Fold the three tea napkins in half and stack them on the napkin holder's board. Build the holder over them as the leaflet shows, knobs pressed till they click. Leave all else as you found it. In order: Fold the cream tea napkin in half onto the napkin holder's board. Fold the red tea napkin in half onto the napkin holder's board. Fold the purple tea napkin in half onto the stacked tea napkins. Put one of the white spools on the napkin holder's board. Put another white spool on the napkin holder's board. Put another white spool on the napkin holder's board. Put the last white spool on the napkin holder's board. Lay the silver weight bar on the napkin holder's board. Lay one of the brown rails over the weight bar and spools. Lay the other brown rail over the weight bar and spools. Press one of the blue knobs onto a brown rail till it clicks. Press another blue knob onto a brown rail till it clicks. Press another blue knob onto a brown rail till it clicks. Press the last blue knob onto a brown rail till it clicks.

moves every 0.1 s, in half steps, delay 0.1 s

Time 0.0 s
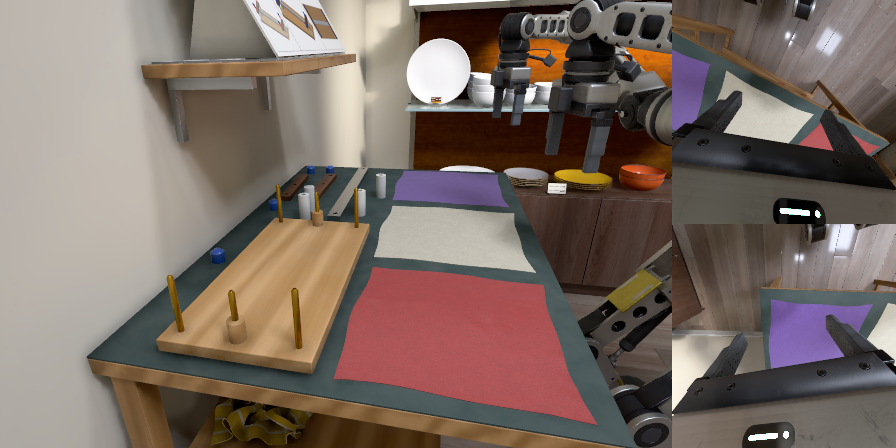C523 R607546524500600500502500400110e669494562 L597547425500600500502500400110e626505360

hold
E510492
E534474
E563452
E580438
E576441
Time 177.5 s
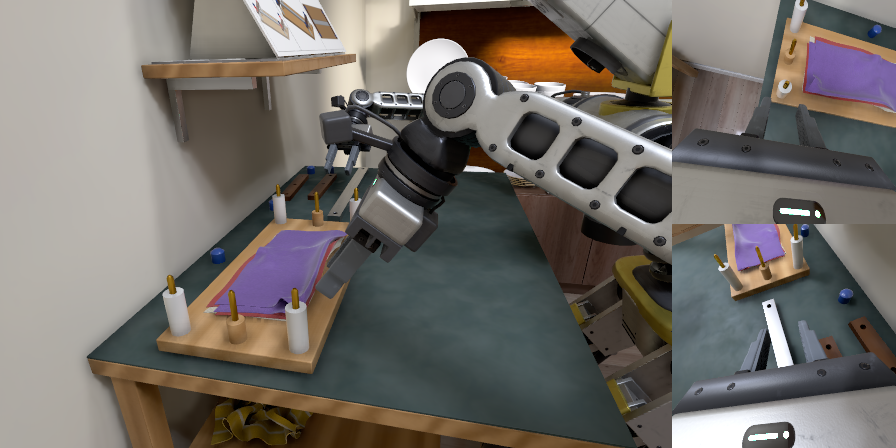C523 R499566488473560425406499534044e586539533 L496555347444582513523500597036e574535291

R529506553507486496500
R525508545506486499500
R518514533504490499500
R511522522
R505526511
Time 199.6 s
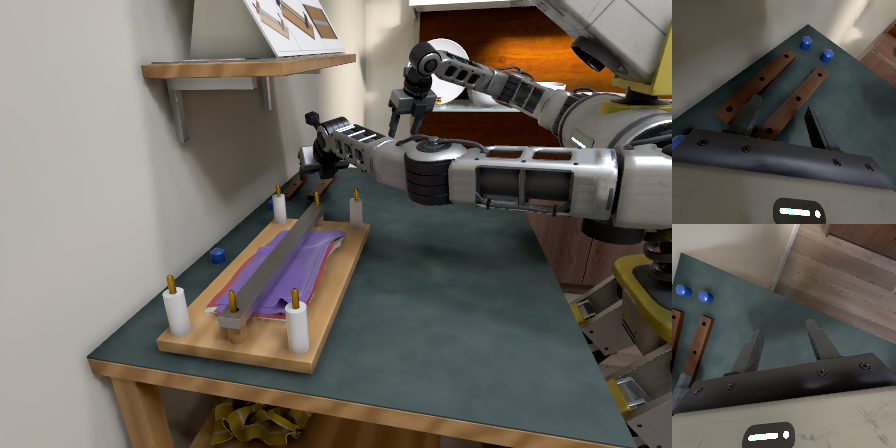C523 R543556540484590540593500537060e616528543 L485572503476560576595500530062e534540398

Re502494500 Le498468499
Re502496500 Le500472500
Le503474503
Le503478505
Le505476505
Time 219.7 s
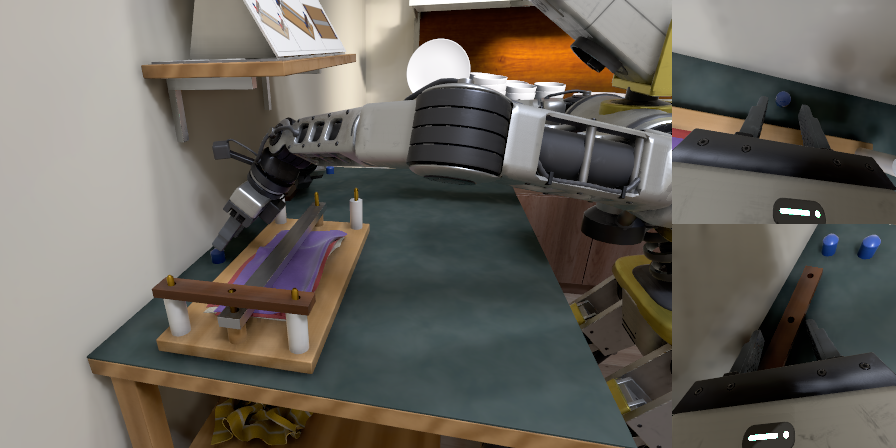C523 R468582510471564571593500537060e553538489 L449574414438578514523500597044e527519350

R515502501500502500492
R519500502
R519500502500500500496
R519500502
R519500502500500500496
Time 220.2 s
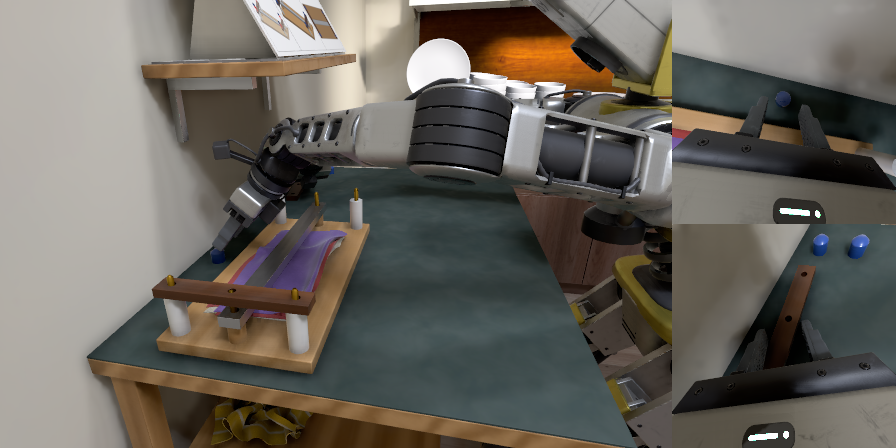C523 R472582510472564571593500537048e555537496 L449574414438578514523500597044e527519350

R519502502
R519500502500500500497
R519502502
R519502502500500498496
R519500502
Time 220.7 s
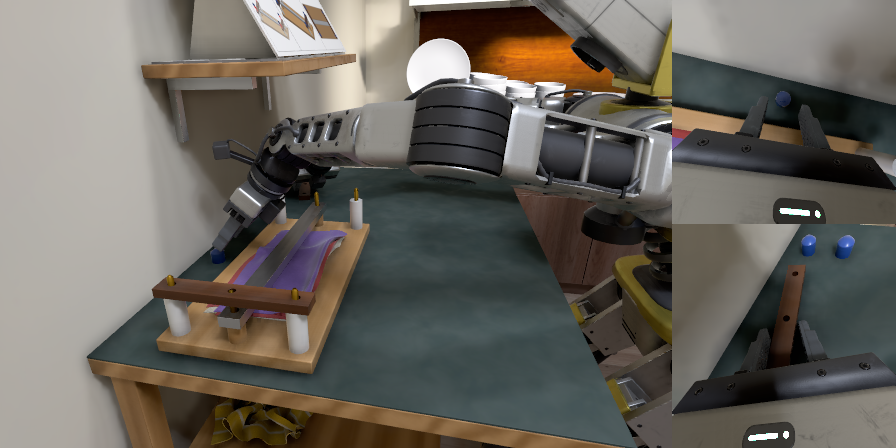C523 R477582511472564571593500537037e558536502 L449574414438578514523500597044e527519350

R516498500500500500497
R516500500
R517500502
hold
R504500501
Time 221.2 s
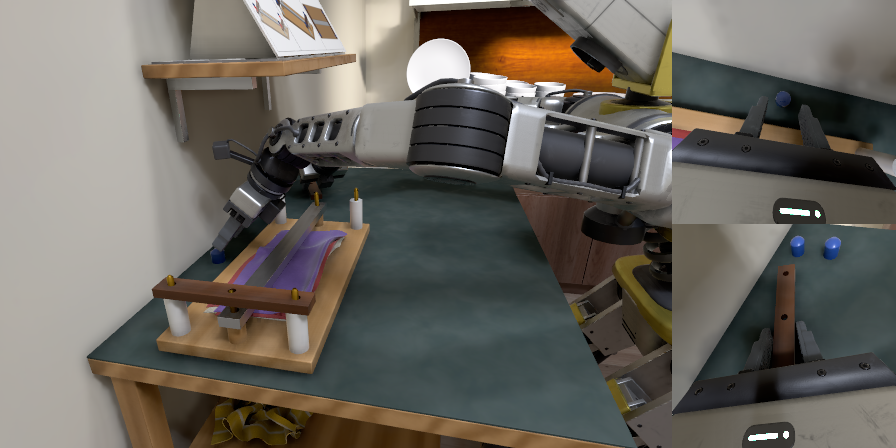C523 R482582511472564571593500537034e560535506 L449574414438578514523500597044e527519350

hold
R500500500500500500466
hold
hold
hold
R500502498
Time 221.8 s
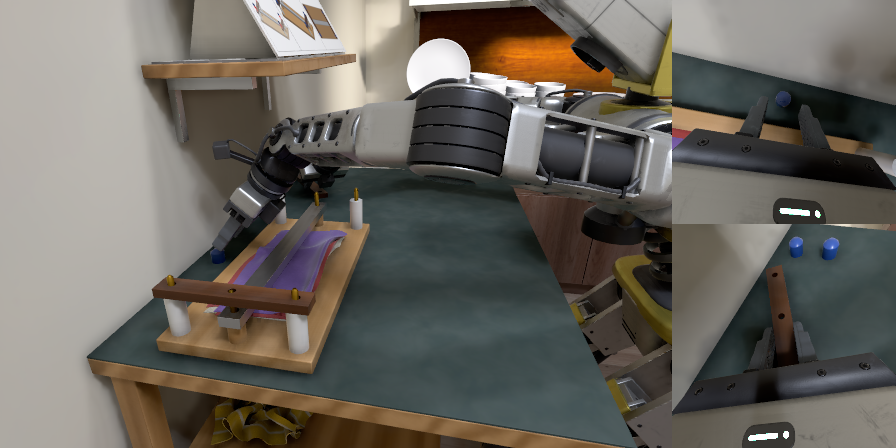C523 R482582511472564571593500537027e560535506 L449574414438578514523500597044e527519350

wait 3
R500502500
hold
hold
L492510502
L484520504500500498500
L481526505
L482524504500500498497
L486522503
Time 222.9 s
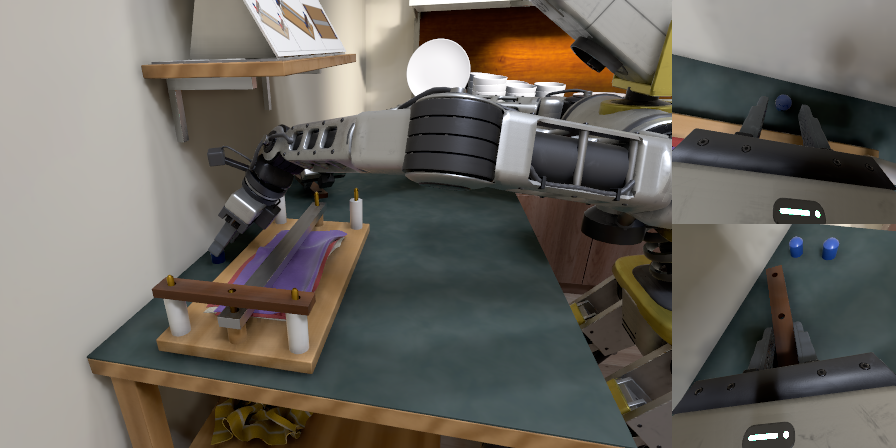C523 R482582511472564571593500537027e560535506 L446578414439578514523500597044e526523354

L488516503501500498497
L491514504e499504513
L493512504
L494506501
hold
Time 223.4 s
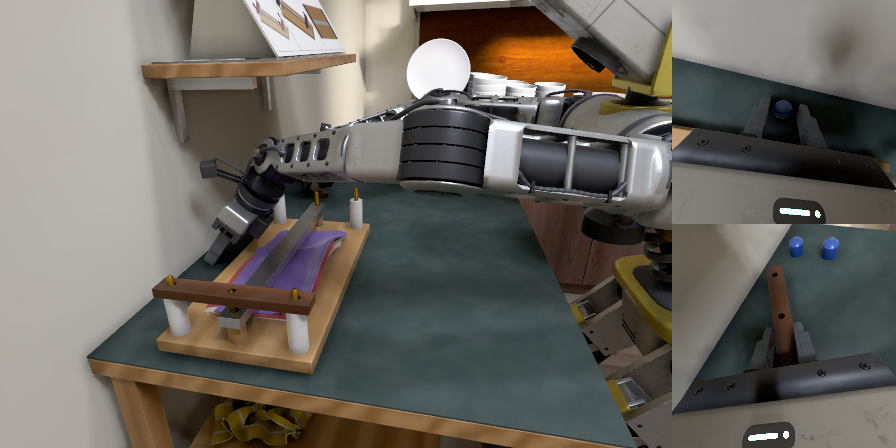C523 R482582511472564571593500537027e560535506 L443582415440579515523499597038e525525357

hold
hold
L500500500498500500462
hold
hold
hold
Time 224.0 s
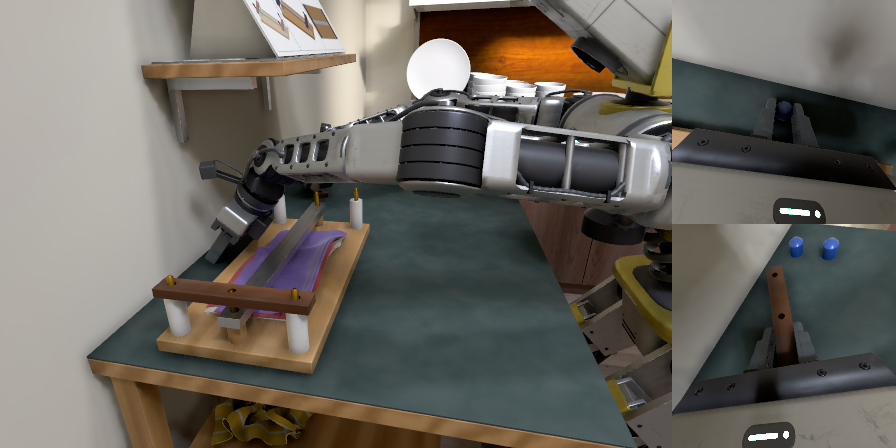C523 R482582511472564571593500537027e560535506 L443582415440579514523500597023e525525357

hold
hold
R503486497 L508486498
R509470494e506478507 L515472494
R512458491500498500500e506468507 L518464490
R513462487500496500500e509474510 L517468486
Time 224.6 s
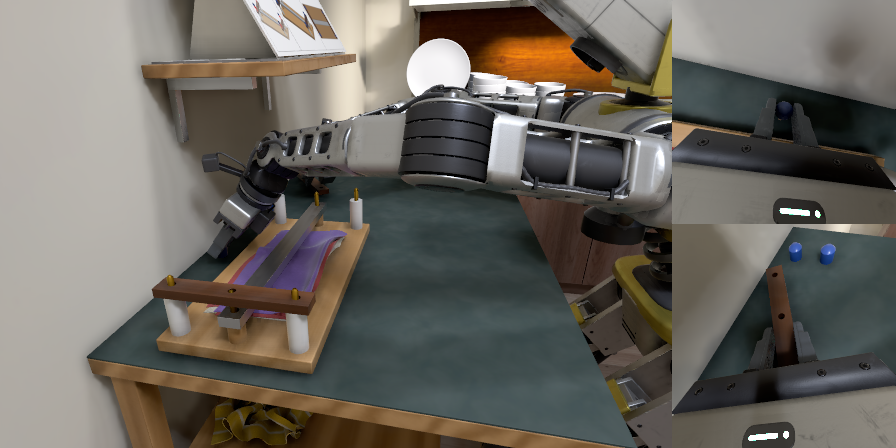C523 R483577509471564571593500538027e560532507 L445577414440579514523500597023e526521354

R516464474500490500500 L512472474
R521462458500482500500 L509476459
R524462445500476500500 L506480445
R527466440500474500500 L502480440
R526468436500474500500 L500480438
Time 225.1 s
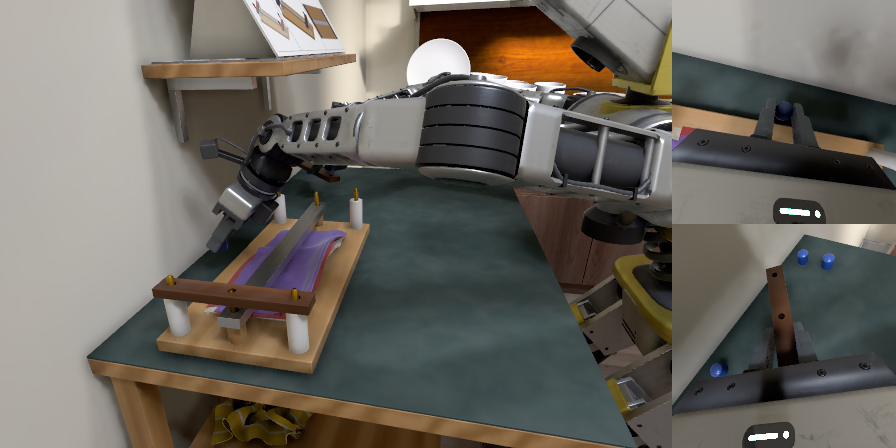C523 R489567498459564565585500553027e564526511 L448571403440579514523500597023e529518342

R521468433500474500500 L500482440
R516472430500472500500 L503480442
R511476425500470500500 L501478444e521492458
R509476424500468500500 L501478444e521492460
R507478424500470500500 L502478446e520496462
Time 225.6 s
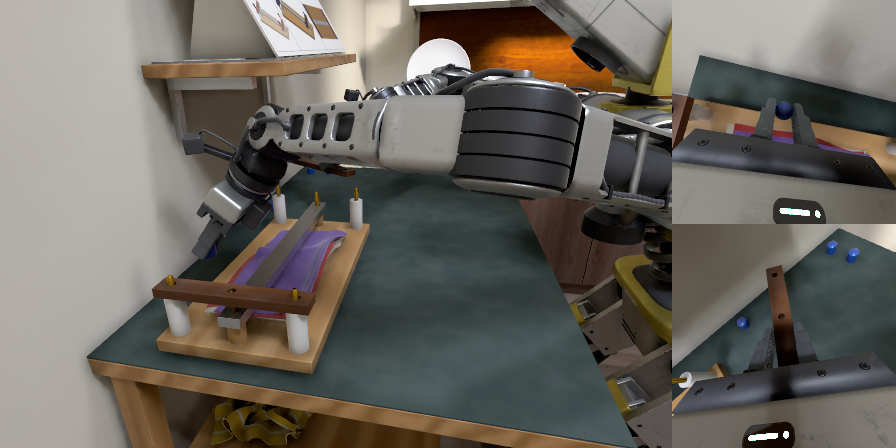C523 R493560478443564552567500574027e564522510 L448565387440579514523500597023e534516331

R505480425500470500500 L502476446500498500500e519494467
R503482425500470500500 L498472449500492500500
R502486430500470500500 L499470451500488500500
R500490430500472500500 L499470453500484500500
R500492432500472500500 L499472453500482500500
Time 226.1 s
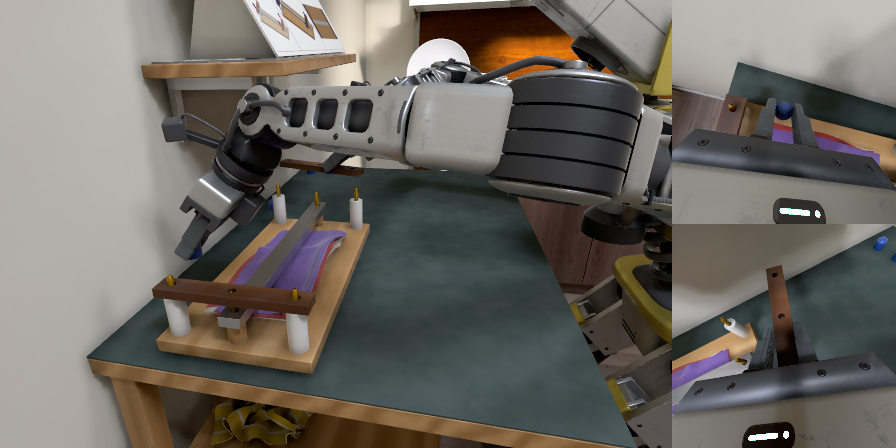C523 R494555459431564534545500589027e562519505 L448558374439579510515500599023e538514324

R498494433500472500500 L497476453500482500500
R498498441500478500500e491492478 L496486456500480500500
R498502447500484500500 L494496458500476500500
R497504451500486500500 L494504458500474500500
R498504455500488500500 L495508460500476500500
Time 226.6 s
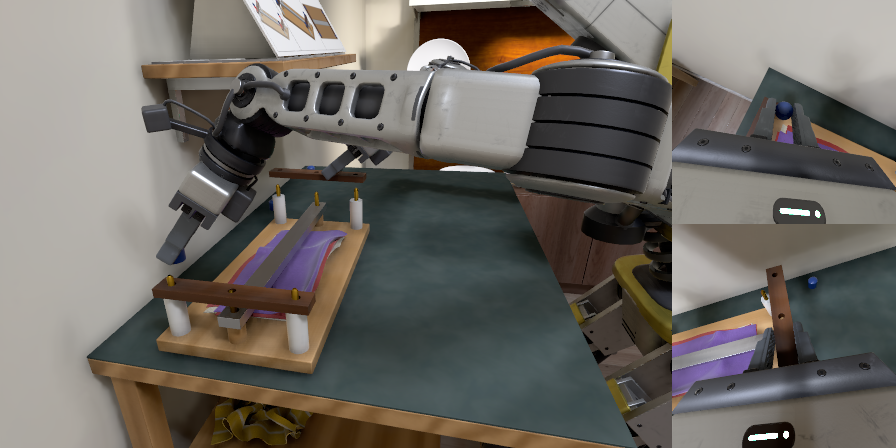C523 R493555443426564521527500596027e559518499 L447555362439579497495500600023e540513322

R498502474498492500500 L498506474500486500500
hold
R500500502500500500500
hold
hold
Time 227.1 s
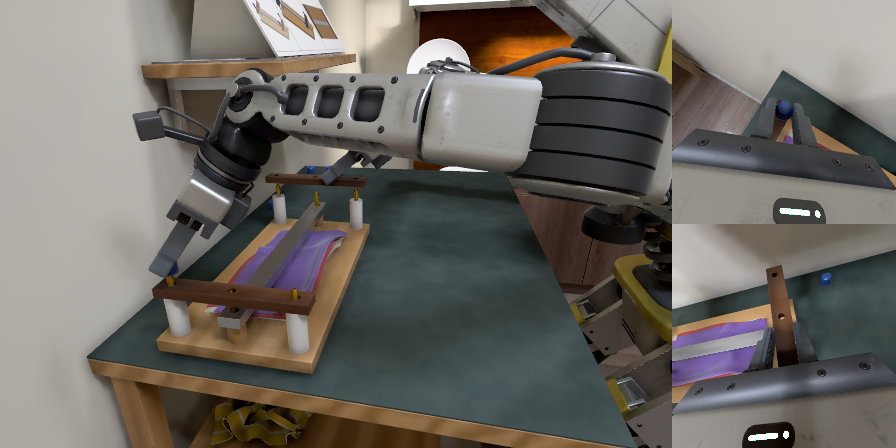C523 R493555440425564518524500597027e558518498 L446556358439579493489500599023e540514322

hold
R500502500
R500504500
R502508500
R502508500
R500508500
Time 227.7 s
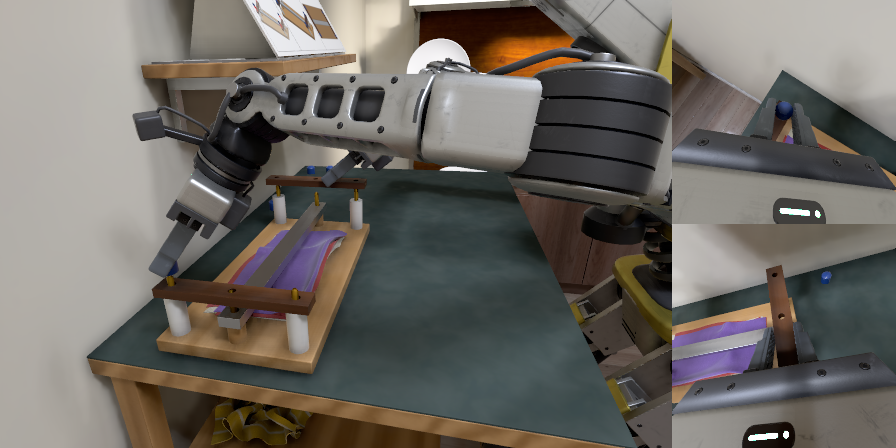C523 R493557440425564518524500597027e558519498 L446556358439579494489500599023e540514322

R500508500
R500508498
R500510500
R500510500
R500510500
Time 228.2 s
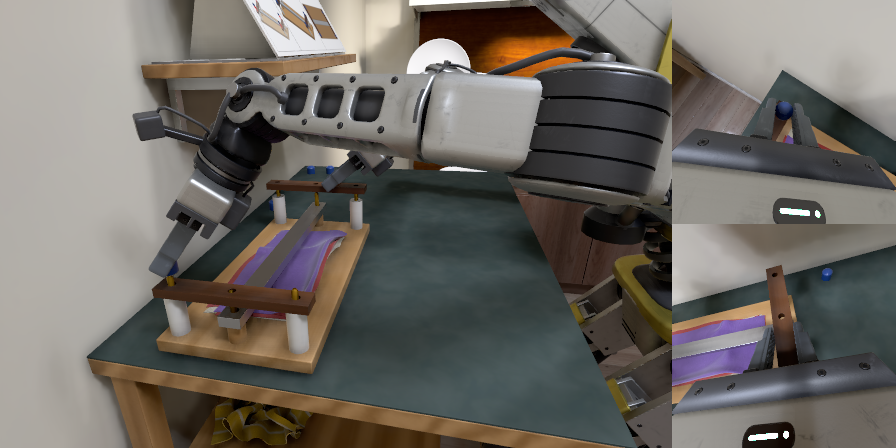C523 R493559440425564518524500597027e558520498 L446556358439579494489500599023e540514322

R500512500
R500512500
R500512500
R500510500
R500512500
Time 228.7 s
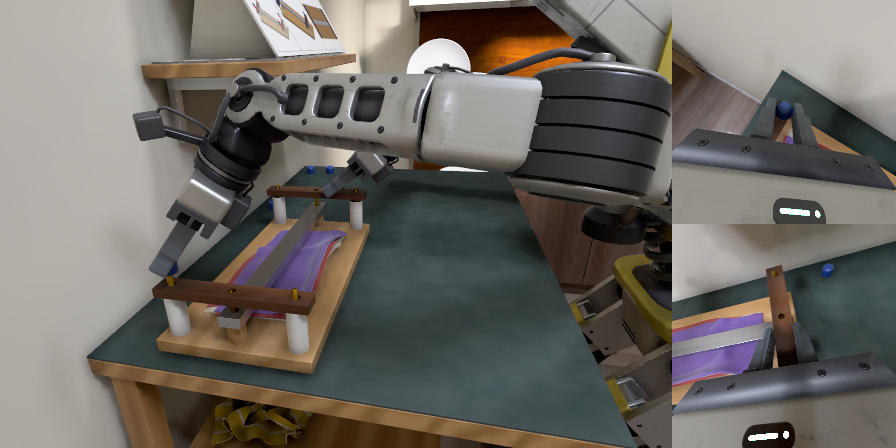C523 R493562440425564518524500597027e557522498 L446556358439579494489500599023e540514322

R500508500
hold
hold
R500500500
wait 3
R500500500500500500510
R500500500500500500509
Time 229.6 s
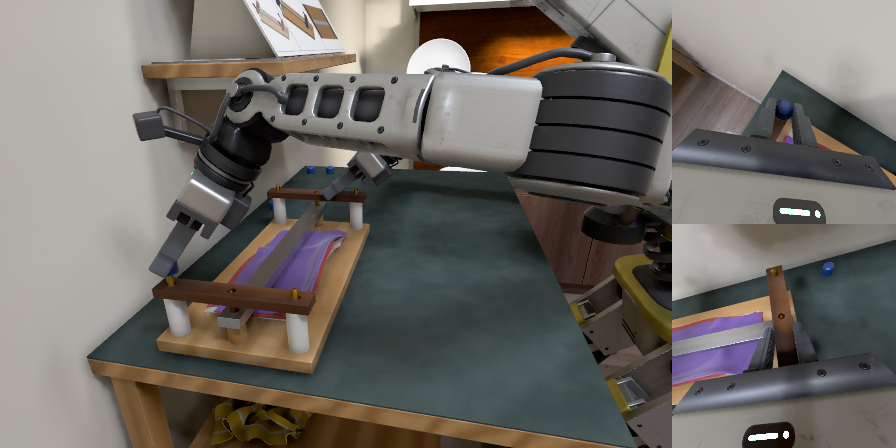C523 R493563440425564518524500597037e557522498 L446556358439579494489500599023e540514322

hold
hold
R500500500500500500504
hold
hold
R502490500
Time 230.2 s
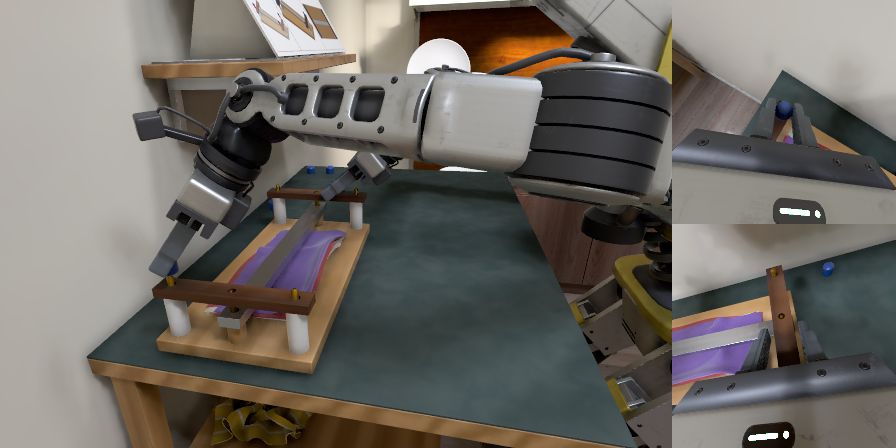C523 R493563440425564518524500597040e557522498 L446556358439579494489500599023e540514322

R506478499500500500504
R509472502
R508472506
R504482507
hold
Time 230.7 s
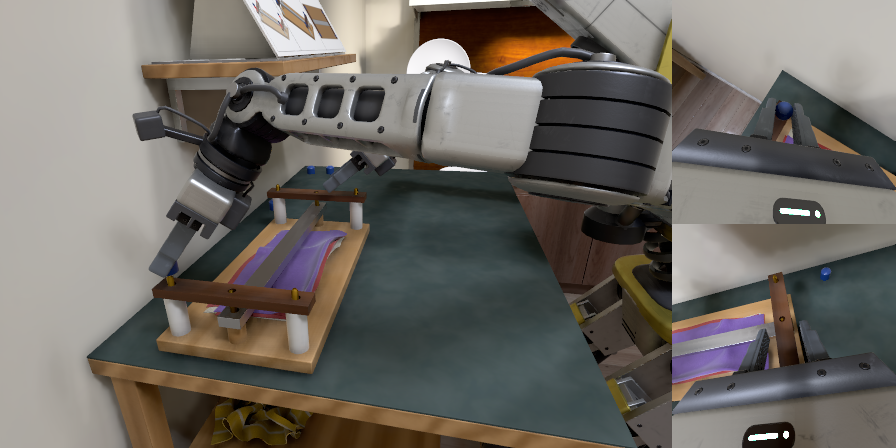C523 R495557440425564518524500597044e559519499 L446556358439579494489500599023e540514322

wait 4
R500502498
hold
hold
hold
R505492528500502500500
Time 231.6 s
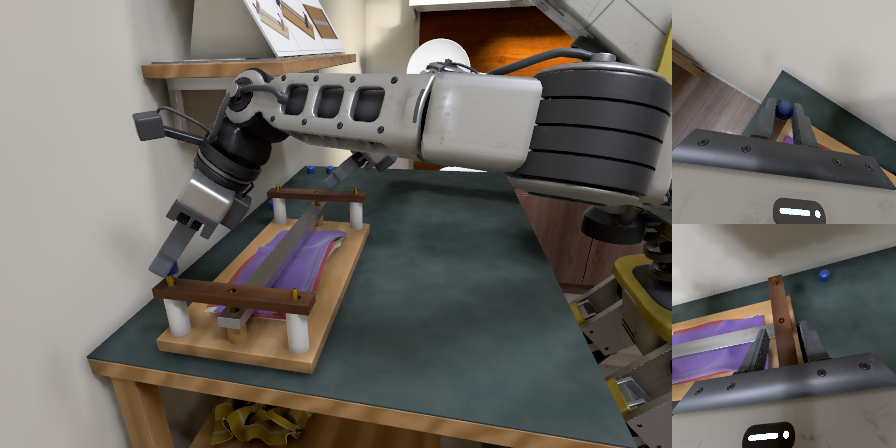C523 R495557440425564518524500597044e558519499 L446556358439579494489500599023e540514322

R507484556500504500500
R507486574500506502500
R509494580502506501500
R510498584502506500500
R508498586500506500500
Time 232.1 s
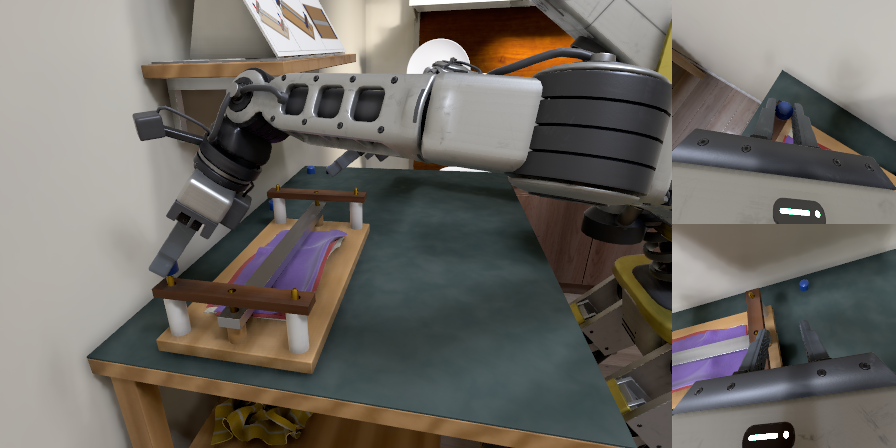C523 R497554457426563522528500596044e567519513 L446556358439579494489499599023e540514322

R506504587500506502500
R506510587500506502500
R505516589500506502500
R503518592500506502500e555514551
R503518592500506502500
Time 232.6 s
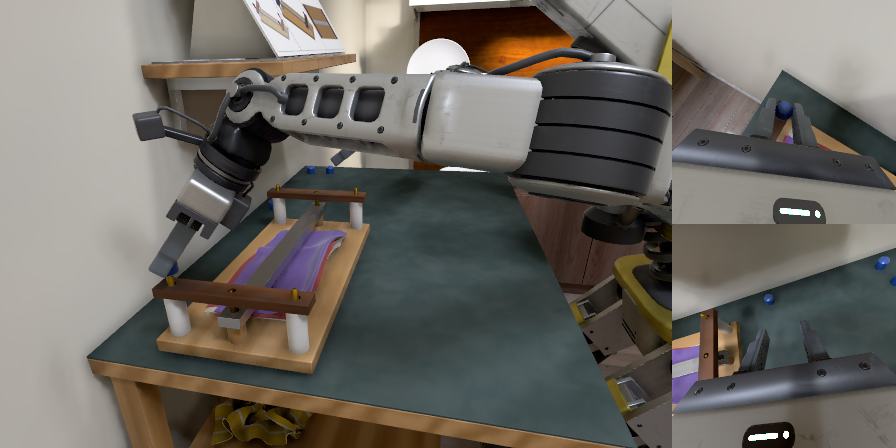C523 R498557480426562526533500594044e580524528 L446556358439579494489499599023e540514322

R503516590502504501500
R503520592502506501500
R503520592500506502500
R503520592500506502500
R503518592500506502500
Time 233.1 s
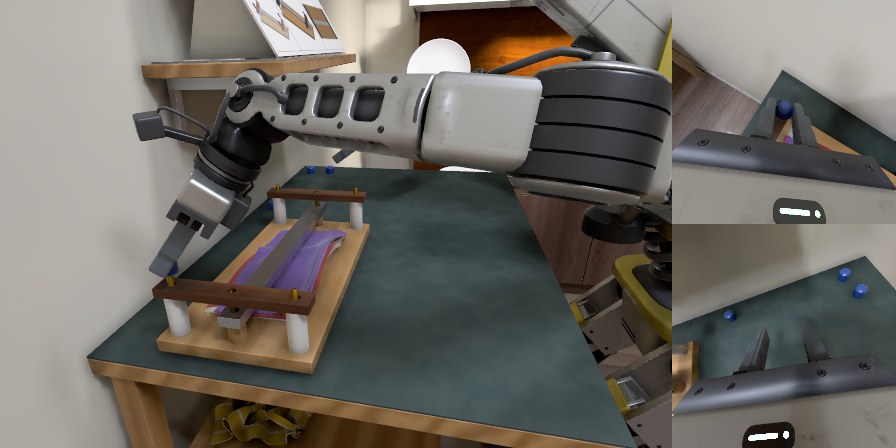C523 R499562505426561530538500593044e595529537 L446556358439579494489500599023e540514321

R503518592500506502500
R503518590500506502500
R501518584500506502500
R498518577502506501500
R493518565502504501500
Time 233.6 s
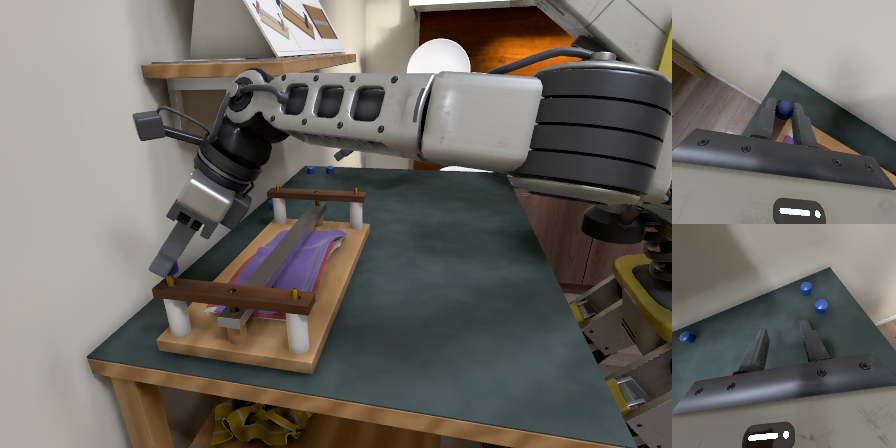C523 R500567529427559534543500590044e606533541 L446556358439579494489500599023e540514321

R490518554500504502500e509500502
R489516548500504502500
R488514544500506502500
R487518542
R489516540500504502500
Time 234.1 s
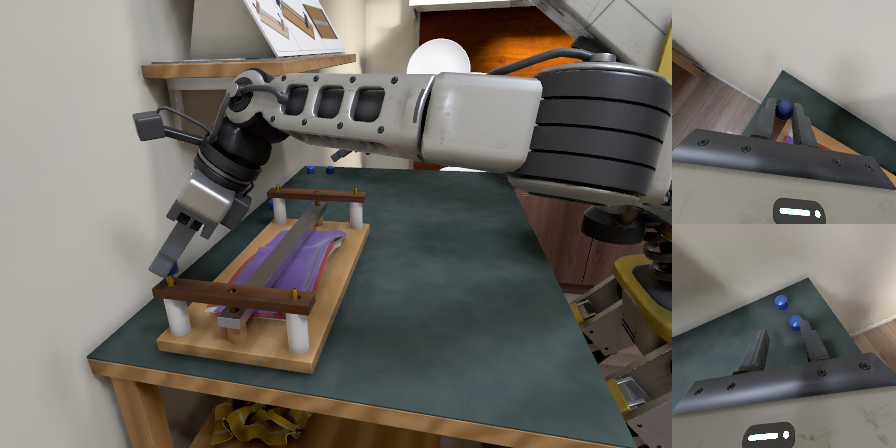C523 R497571543428558538546500589044e606534541 L446556358439579494489500599023e540514322

R494510526
hold
hold
R500500498
hold
hold
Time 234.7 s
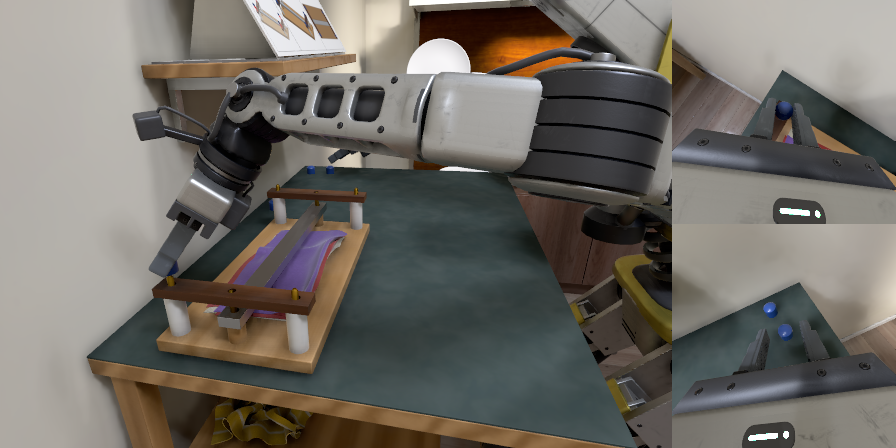C523 R496573547428557539548500588044e606534541 L446556358439579494489500599023e540514322

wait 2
L498502500
L498504500
L499506502498498499500
L500506502
L500506500500500500500
L500508500
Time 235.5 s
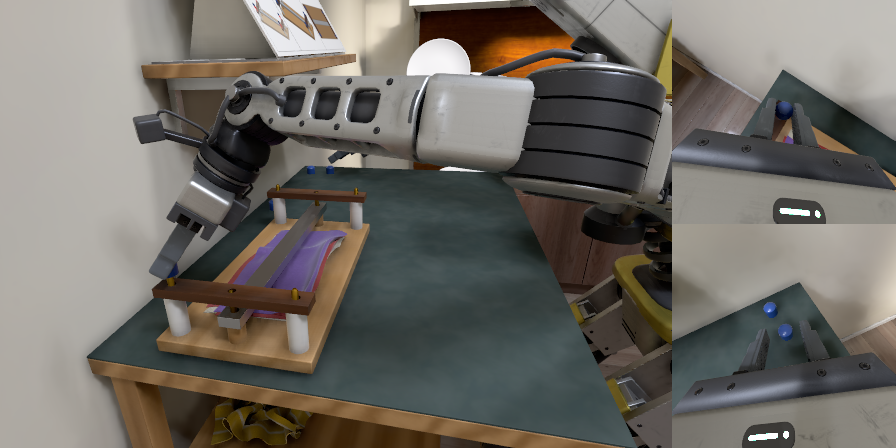C523 R496573547428557539548500588044e606534541 L446557359439579493488500599023e539514322

L500508500
L500506500
L500508500
L500510500
L498512500
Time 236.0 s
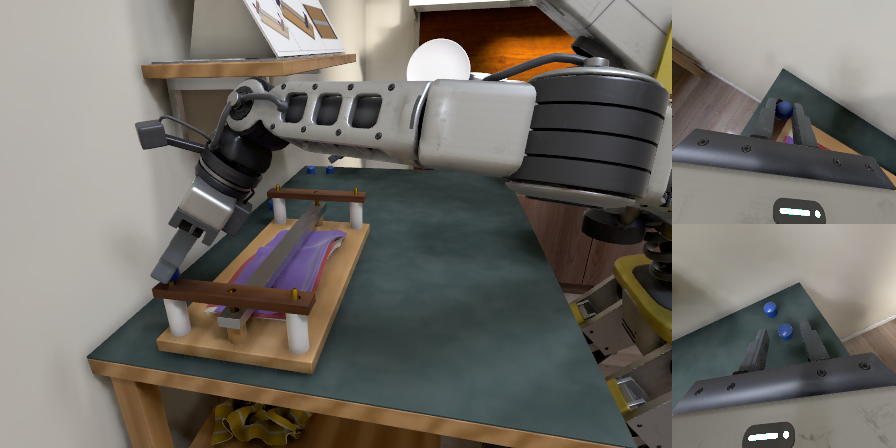C523 R496573547428557539548500588044e606534541 L446559359439579493488500599023e539515322

L500508500
L498506500
L498504500
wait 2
L498508500
L498514499
L496518499
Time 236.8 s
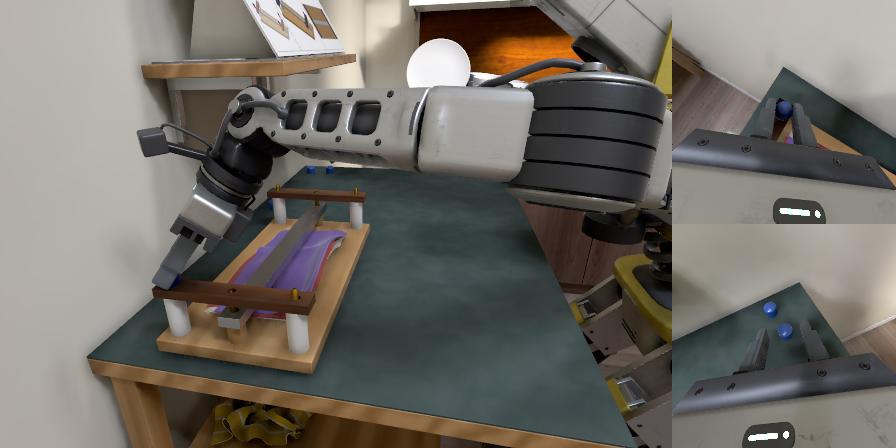C523 R496573547428557539548500588044e606534541 L446560359439579493488500599023e539515322

L496524499
L494528499
L494530499
L494532499
hold
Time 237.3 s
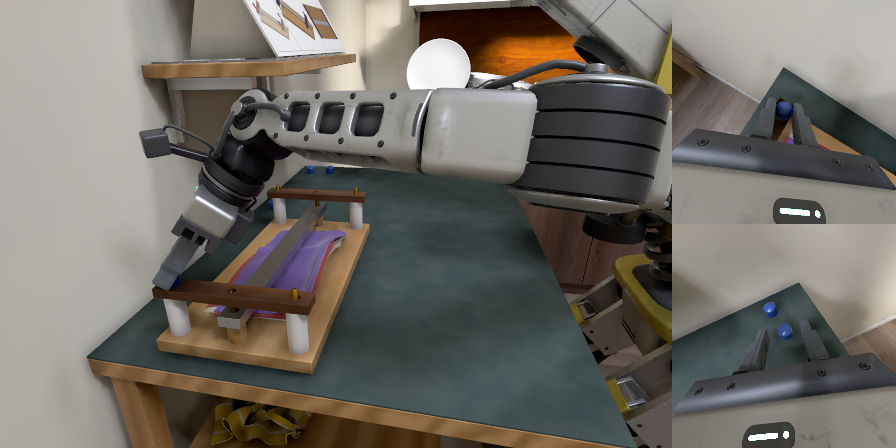C523 R496573547428557539548500588044e606534541 L447560359438578493488500599023e539516321

L492532500
hold
hold
L492528500
L494524499
L494522499
L494518499
L494516501
L496514501
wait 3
L496508501
L498504500
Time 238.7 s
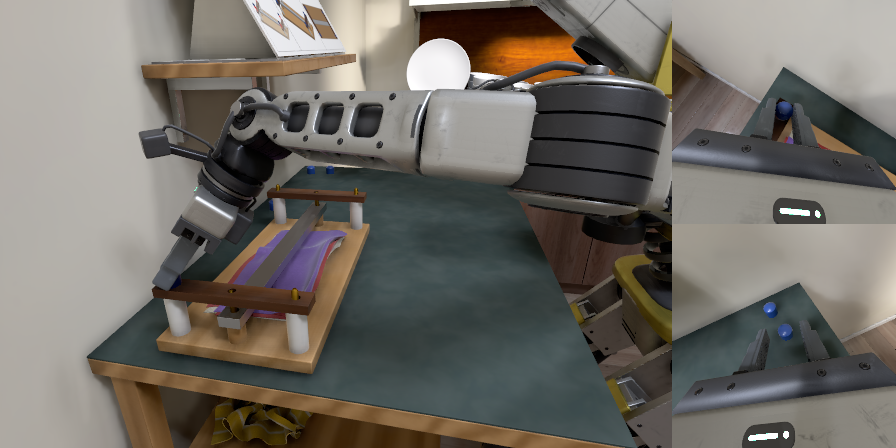C523 R496573547428557539548500588044e606534541 L446560359439579493488500599023e539516321

L500498500
L500494500
hold
hold
hold
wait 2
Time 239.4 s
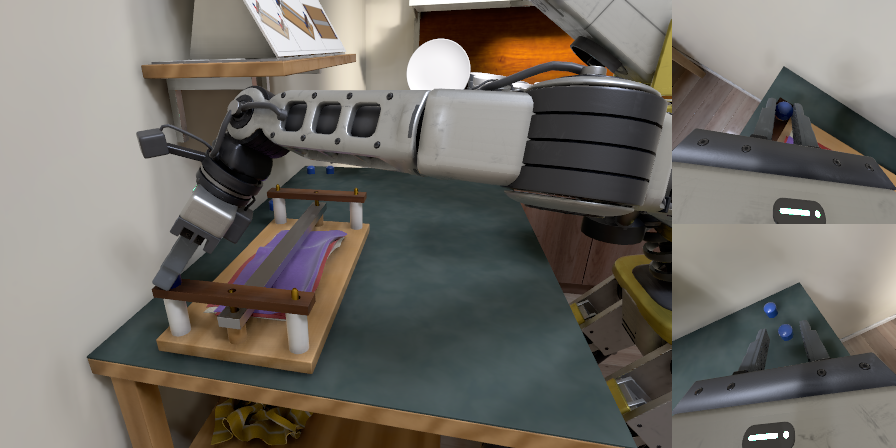C523 R496573547428557539548500588044e606534541 L447560359439579493488500599023e539516321

L500496500500500500511
L500498500500500500517
hold
L504502499
L510488500
L517472502500500500504
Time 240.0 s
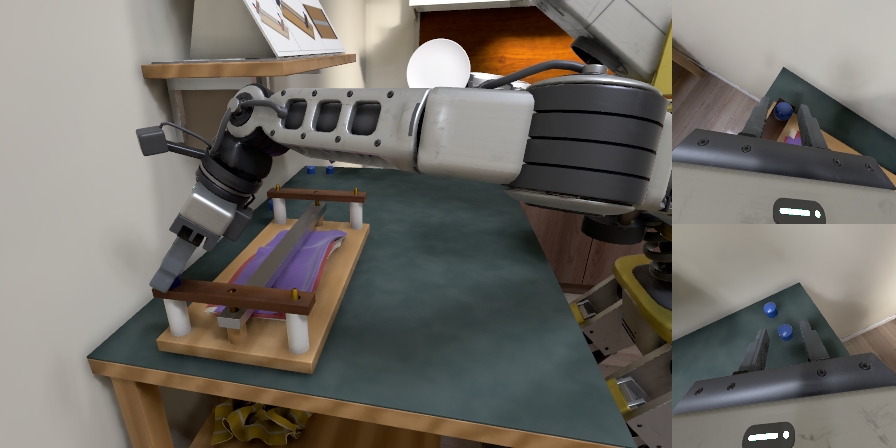C523 R496573547428557539548500588044e606534541 L447559359439579493488500599040e540515321

L522468505
L522474505
L515484503
hold
hold
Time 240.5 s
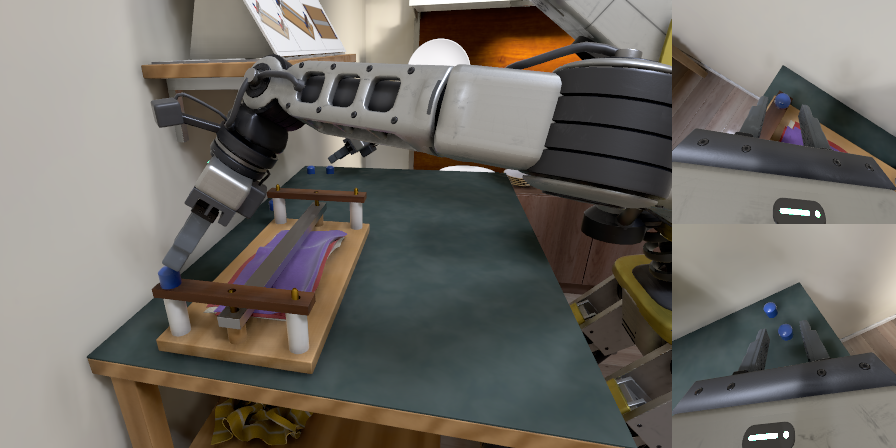C523 R496573547428557539548500588044e606534541 L451553359439579493489500599044e542513319

hold
L521498511499506504500
L544494522498512511500
L561488531499514515500e534498461
L566490536499516515500e534498463
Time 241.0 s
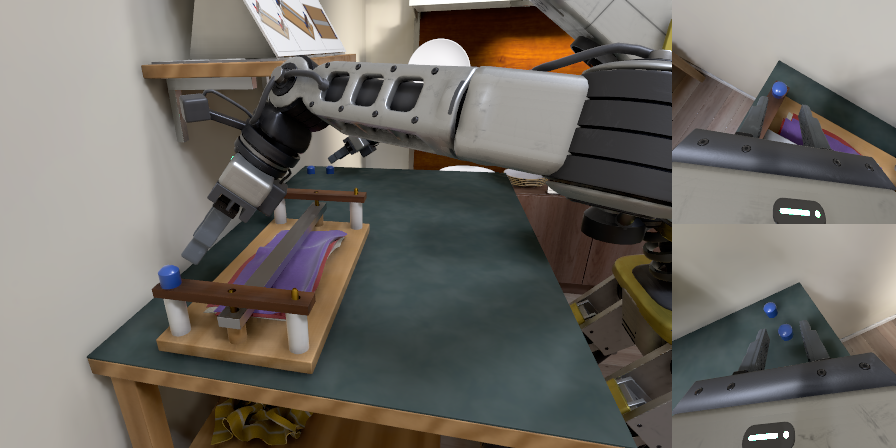C523 R496573547428557539548500588044e606534541 L459551363434575497495500600044e546513314

L567492542499516515500
L563494549501516514500
L556496561500516510500
L550498572500514508500
L544502582501514506500
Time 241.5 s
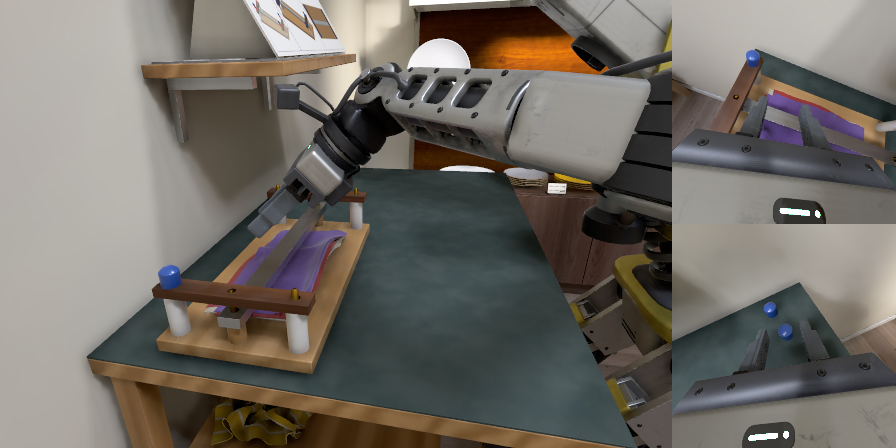C523 R496573547428557539548500588044e606534541 L476550378426566507510500600044e550513310

L541504587501514506500e477478534
L540504589501514506500e473474543
L540504591501514506500e472478546
L538504590501514506500e471480552
L536504590501514506500
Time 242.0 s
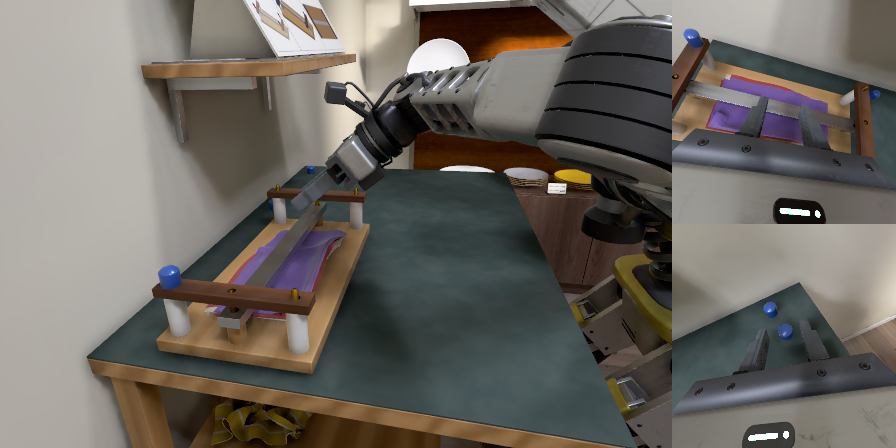C523 R496573547428557539548500588044e606534541 L487551402424562517522500597044e543507322

L530502592501514504500
L522504593500512502500
L514504595500508502500
L510504596500508500500
L508504597500508500500e480490589
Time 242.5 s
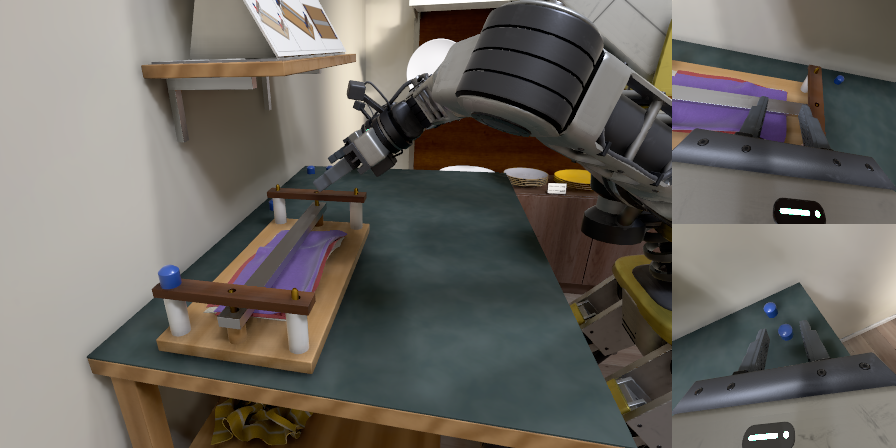C523 R496573547428557539548500588044e606534541 L492552427424560525532501595044e534504343

L507504597502508500500e485492586
L507504597500508500500
L504504594500508500500
L498508589500508500500
L488512581500506500500
